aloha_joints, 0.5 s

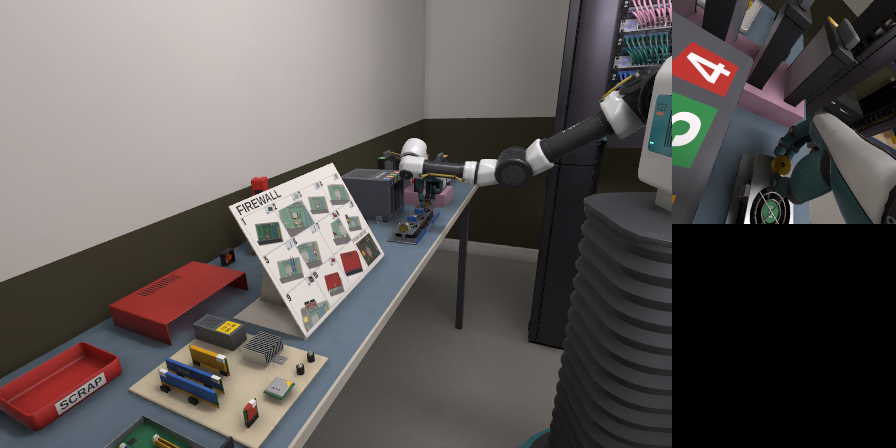R joints 48 22 45 -22 -105 103, 493 -536 52, 1 0 -100, -56 -83 0, 22, tips 14 27 124, 23 64 126, 6 65 126, -10 40 66, -21 39 59. Torso joints 395. Base. Camera 563 857 479, 18 -92 -34, -98 -16 -6
[0.837, 0.377, 0.789, -0.376, -1.825, 1.802, 0.23, 0.014, 0.027, 0.124, 0.023, 0.064, 0.126, 0.006, 0.065, 0.126, -0.010, 0.040, 0.066, -0.021, 0.039, 0.059, 0.395, 0.000, 0.000, 0.000]

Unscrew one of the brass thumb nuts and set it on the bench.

[0.621, 0.423, 1.145, -0.302, -1.719, 1.421, 0.05, 0.017, 0.044, 0.120, 0.022, 0.056, 0.123, 0.005, 0.055, 0.122, -0.010, 0.040, 0.060, -0.020, 0.039, 0.056, 0.395, 0.000, 0.000, 0.000]
